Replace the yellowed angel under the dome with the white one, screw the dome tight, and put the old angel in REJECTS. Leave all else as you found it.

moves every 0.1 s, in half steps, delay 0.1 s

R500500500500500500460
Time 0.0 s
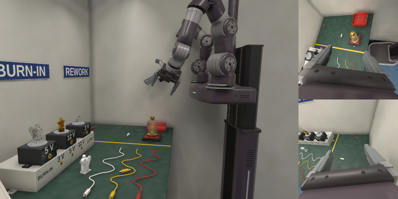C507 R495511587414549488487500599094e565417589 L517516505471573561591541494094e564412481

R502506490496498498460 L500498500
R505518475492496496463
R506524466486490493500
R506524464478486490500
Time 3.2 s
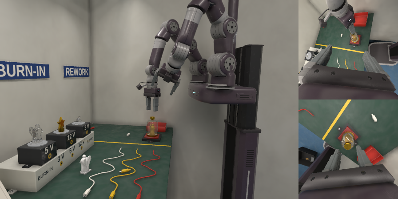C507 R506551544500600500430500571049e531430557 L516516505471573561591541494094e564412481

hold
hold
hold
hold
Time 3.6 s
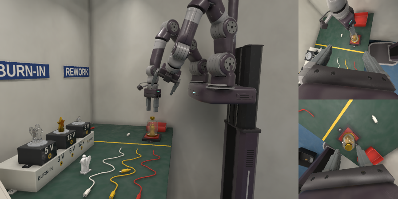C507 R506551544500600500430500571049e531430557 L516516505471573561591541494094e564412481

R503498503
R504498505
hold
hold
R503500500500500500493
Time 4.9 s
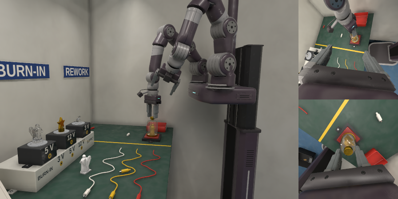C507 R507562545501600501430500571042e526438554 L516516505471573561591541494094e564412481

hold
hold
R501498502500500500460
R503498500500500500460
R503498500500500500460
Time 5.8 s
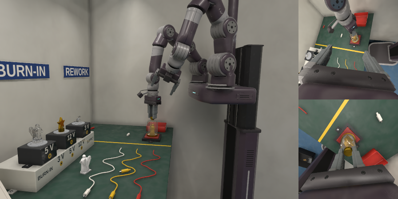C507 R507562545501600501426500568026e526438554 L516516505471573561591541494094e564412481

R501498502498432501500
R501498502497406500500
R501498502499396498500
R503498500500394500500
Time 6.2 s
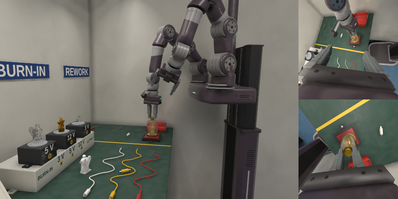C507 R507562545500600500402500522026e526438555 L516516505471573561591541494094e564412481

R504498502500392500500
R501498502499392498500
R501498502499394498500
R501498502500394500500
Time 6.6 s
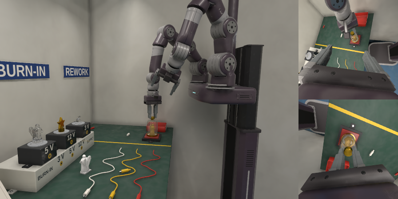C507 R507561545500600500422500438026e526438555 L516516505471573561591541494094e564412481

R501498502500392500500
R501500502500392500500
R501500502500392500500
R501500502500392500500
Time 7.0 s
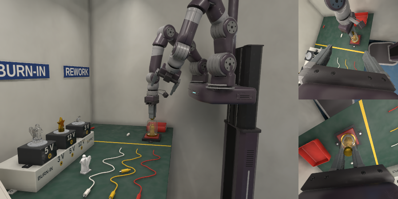C507 R507561545500600500491500400026e526438555 L516516505471573561591541494094e564412481

R501500502500392500500
R501500502500394500500
R500500500500394500500
R500500500500392500500
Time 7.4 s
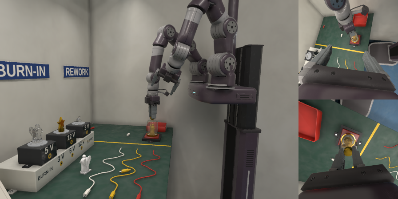C507 R507561545500600500557500418026e526438555 L516516505471573561591541494094e564412481

R500500500500392500500
R500500500500394500500
R503500500499394498500
R503500500499392498500
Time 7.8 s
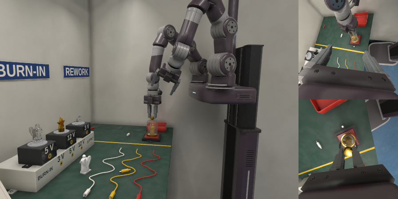C507 R507561545500600501599500483026e526438555 L516516505471573561591541494094e564412481

R501500502500392500500
R501500502500392500500
R503502500499392498500
R503502500499392498500e492500496 Le501500502
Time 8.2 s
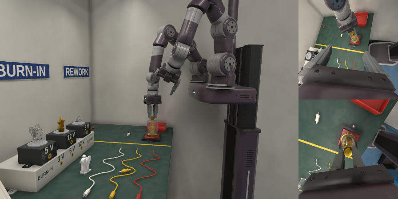C507 R507561545500600500580500560026e526438555 L516516505471573561591541494094e564412481

R501502502500394500500
R501502502500398500500 L503500500
R501500502500420500500
R501498502500448500500
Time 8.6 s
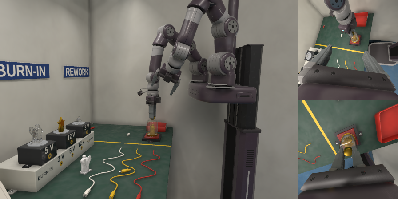C507 R507561545500600500512500599026e526438555 L517516505471573561591541494094e564412480

R501498502500474500500
hold
hold
R503498500500502500514
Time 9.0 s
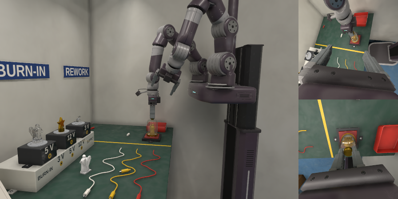C507 R507561545500600500500500600026e526438555 L516516505471573561591541494094e564412481

hold
hold
hold
R501498502500502500500
R503498503500516500500
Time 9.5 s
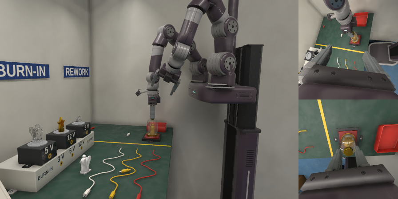C507 R507561545500600500501500600040e526438555 L516516505471573561591541494094e564412481

R503500503500536500500
R503500500501564502500
R503498500501586502500
R503498500500598500500
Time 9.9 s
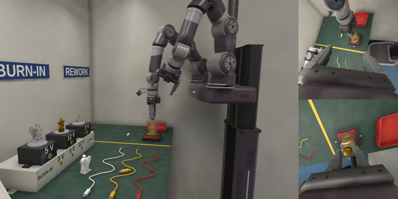C507 R507561545500600500544500590040e526438554 L516516505471573561591541494094e564412481

R501498502500600500500
R501498502500600500500
R501498502500600500500
R501500502501602502500
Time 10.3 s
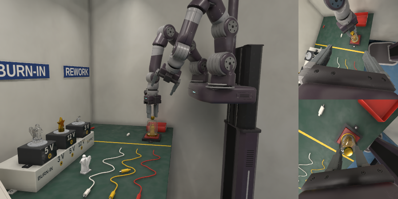C507 R507561545500600500589500545040e526438555 L516516505471573561591541494094e564412481

R503500500501600502500
R503498500500600500500
R503498500500600500500
R501498502500600500500
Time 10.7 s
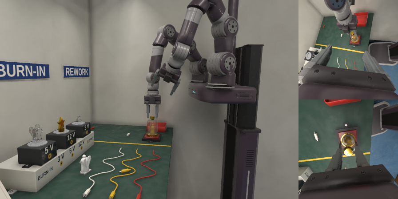C507 R507561545500600500596500472040e526438555 L516516505471573561591541494094e564412481

R501498502500600500500
R501498502500602500500
R503498500500602500500
R504498502501600502500
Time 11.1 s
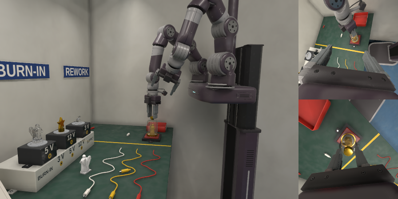C507 R507561545500600500551500414040e526438555 L516516505471573561591541494094e564412481

R503498503501600502500
R501498502500600500500
R501498502500600500500
R503500500500600500500
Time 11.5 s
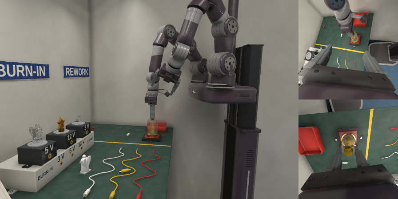C507 R507561545500600501469501405040e526438555 L516516505471573561591541494094e564412481

R503500500500596500500
R503498500501576502500
R501498502501550502500
R504498502500524500500
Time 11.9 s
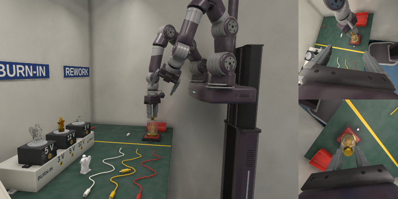C507 R507561545500600501423501436040e527438555 L516516505471573561591541494094e564412481

hold
R501498502
hold
R501500502500500500460 L501498502500500500467
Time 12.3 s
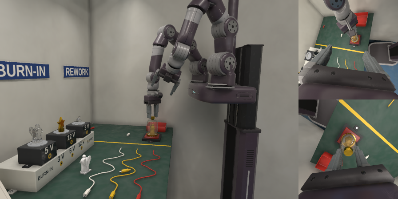C507 R507561545501600501421501438040e527438555 L516516505471573561591541494094e564412481

hold
hold
hold
R503498500500498500500 L500500500
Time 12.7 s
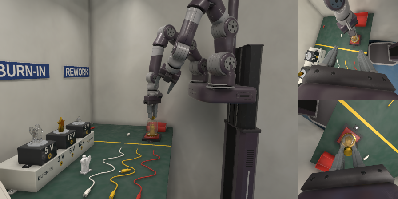C507 R507561545501600501421501439026e526438555 L516516505471573561591541494061e564412481

R503498500500484500500 L487510490499496498500
R501498502500464500500 L470522480497492497500
R501498502500434500500 L461528473495482494500
R501498502500408500500 L459530470494472490500
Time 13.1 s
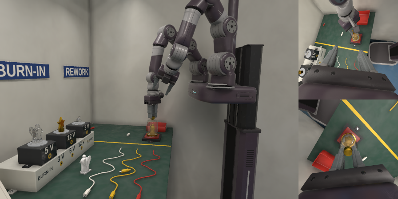C507 R507561545500600501441501419026e527438555 L511520501469575558592538499061e558415478

R503498500499396498500 L461528473493468488500
R503498500499394498500 L465526474491466486500
R503498500497394500500 L468524475491464489500
R503498500497394500500 L468522475492464491500
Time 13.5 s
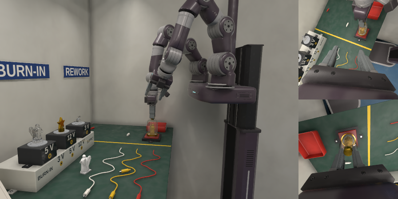C507 R507561545500600501515501401026e527438555 L502526495464581546593530521061e553417478

R503498500499394498500 L468522475492462491500
R503498500499394498500 L468522475494462490500
R501498502499394498500 L469522476494462492500
R501500502499394498500 L469520476495462494500
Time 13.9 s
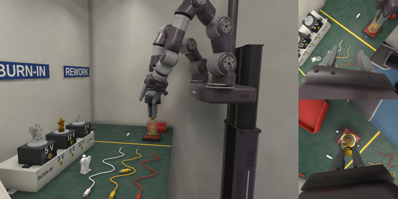C507 R507561545500600501575500434026e527438555 L496531490460585534587525542061e549420479

R503500500499394498500 L469520476496462495500
R503500500499392498500 L469520476497462497500
R504500502499392498500 L469520476496462498500
R503500503499394498500 L469518476496462498500
